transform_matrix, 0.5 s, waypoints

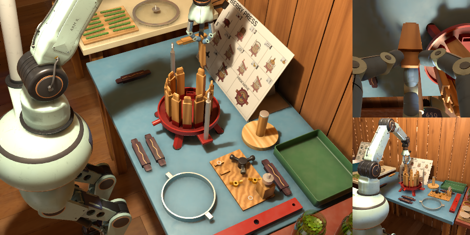R 526 63 248, 1 0 -100, -54 -84 -1, 12, tips 0 -19 146, 15 9 146, -6 3 141. Base. Camera -53 -998 1136, 28 62 -73, 91 -42 -1
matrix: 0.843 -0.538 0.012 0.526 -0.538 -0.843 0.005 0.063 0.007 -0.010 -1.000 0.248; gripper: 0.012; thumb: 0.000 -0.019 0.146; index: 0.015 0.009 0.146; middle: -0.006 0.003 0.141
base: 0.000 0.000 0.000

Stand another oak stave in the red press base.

matrix: 0.859 -0.511 0.008 0.502 -0.511 -0.859 -0.003 -0.058 0.008 -0.001 -1.000 0.268; gripper: 0.000; thumb: 0.000 -0.011 0.142; index: 0.008 0.000 0.141
